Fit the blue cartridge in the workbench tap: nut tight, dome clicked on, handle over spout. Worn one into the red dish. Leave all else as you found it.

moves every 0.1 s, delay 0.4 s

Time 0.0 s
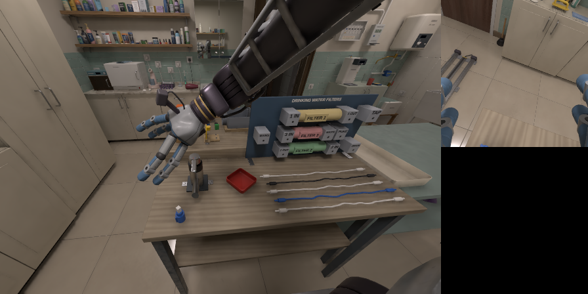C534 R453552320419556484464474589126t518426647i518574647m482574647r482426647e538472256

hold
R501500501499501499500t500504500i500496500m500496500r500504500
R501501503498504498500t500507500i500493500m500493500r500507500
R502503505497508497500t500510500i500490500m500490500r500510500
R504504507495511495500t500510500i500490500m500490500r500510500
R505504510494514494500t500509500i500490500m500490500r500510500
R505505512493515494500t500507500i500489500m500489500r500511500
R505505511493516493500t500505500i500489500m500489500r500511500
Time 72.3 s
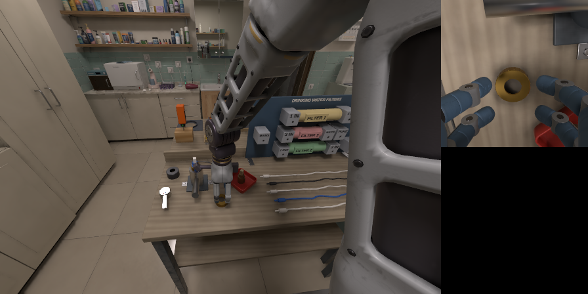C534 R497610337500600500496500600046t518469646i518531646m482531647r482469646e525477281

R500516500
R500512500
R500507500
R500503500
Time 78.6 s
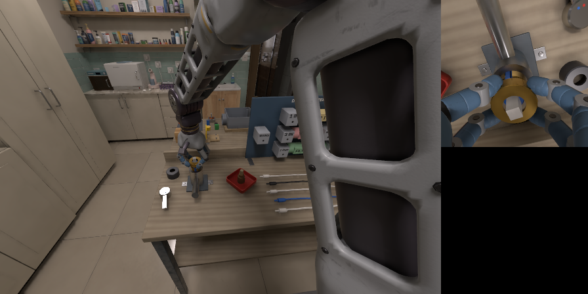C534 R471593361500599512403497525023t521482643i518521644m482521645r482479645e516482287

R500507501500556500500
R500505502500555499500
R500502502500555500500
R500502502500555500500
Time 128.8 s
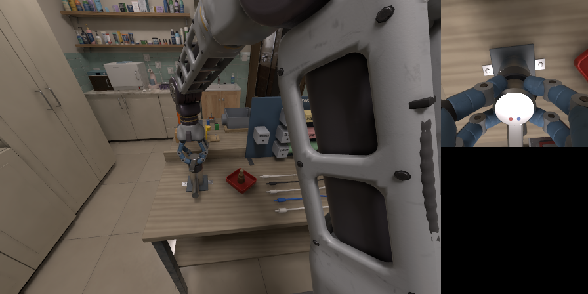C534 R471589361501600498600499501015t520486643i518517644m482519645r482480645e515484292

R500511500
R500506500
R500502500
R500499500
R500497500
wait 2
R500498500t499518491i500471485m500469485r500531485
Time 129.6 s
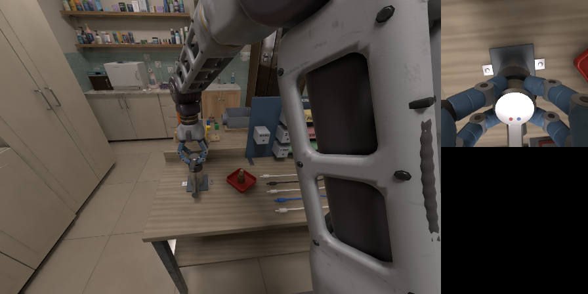C534 R471588361502600497600498502015t520487643i518517645m482519645r482480645e515484291

R500499500500499501500t500501500i500499500m500499500r500501500
Rt500499500i500501500m500500501r500500501
Rm500500499
Rt499500499m500499499r500500499
Rt499500499i500500499m500499499r500500499
R500496499t499495500i500504500m500503500r500497499
R500490499t499487502i500511501m500508500r500491500
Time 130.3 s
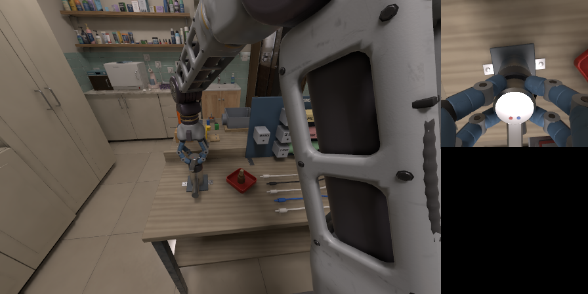C534 R471588361501600497600499502018t521485644i518519645m482522646r482478646e515483291

R500483498502499500500t498480502i500517501m500514500r500486500
R501479497505498500500t498480502i500516501m500514500r500486501
R502479493509496501500i500513501m500512501r500488501
R503483491512495503500i500507501r500494501
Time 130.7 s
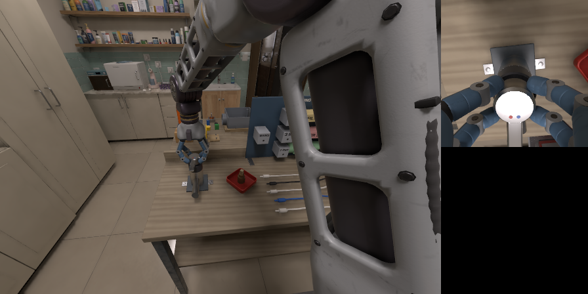C534 R471587361501600497600499502025t520481644i518522645m482524646r482476645e515483291

R504485488514494503500i500503500
R504487488516493503500m500501500
R503487488516493503500
R504487488516493503500
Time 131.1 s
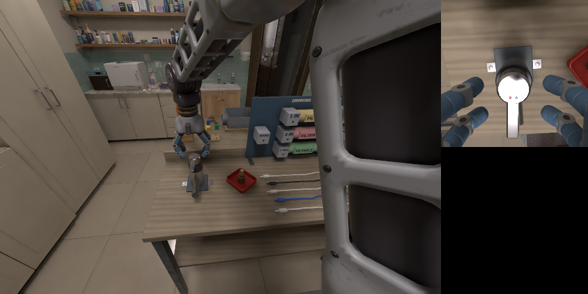C534 R471579359500600507600500507063t518460646i518539647m482539647r482460646e518480284

R505487488516493503500
R505487488516493503500
R504488489515493502500
R503489489514494502500
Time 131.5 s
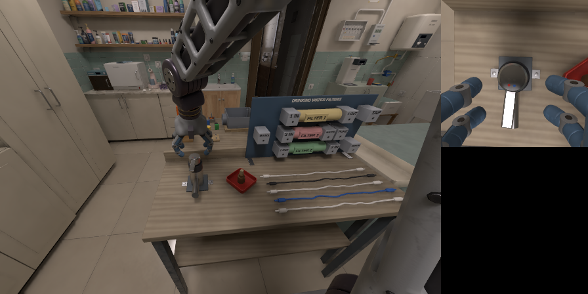C534 R473573355493595529599502517066t518459646i518541646m482541647r482459647e527474269

R503492492511496502500
R502495494507497502500
hold
hold
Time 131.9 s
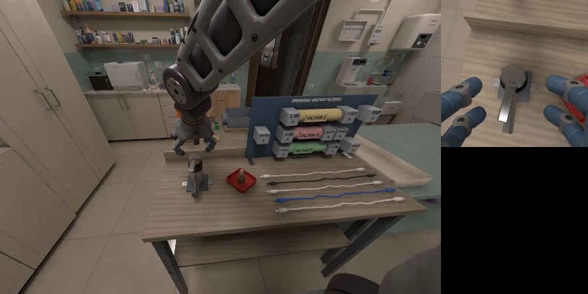C534 R475567350486586549596500527066t518459646i518541646m482541647r482459647e536472256

R500500500500500500500
hold
hold
hold
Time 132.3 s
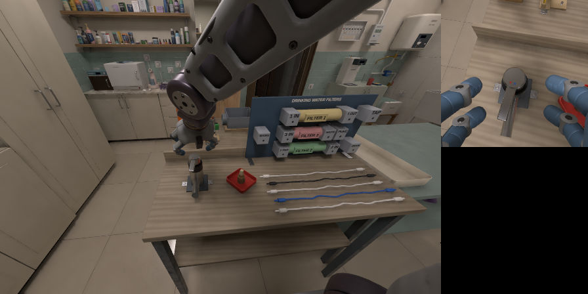C534 R475565348482581556595500531066t518459646i518541646m482541647r482459647e541471250

hold
hold
hold
hold
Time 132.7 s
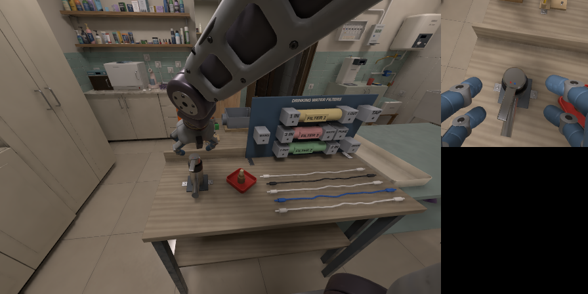C534 R475565348482581556595500531066t518459646i518541646m482541647r482459647e541471250

hold
hold
hold
hold
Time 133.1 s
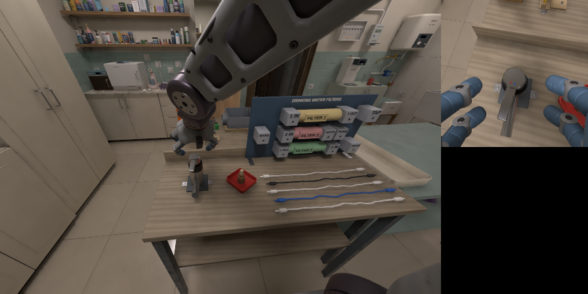C534 R475565348482581556595500531066t518459646i518541646m482541647r482459647e541471250

done
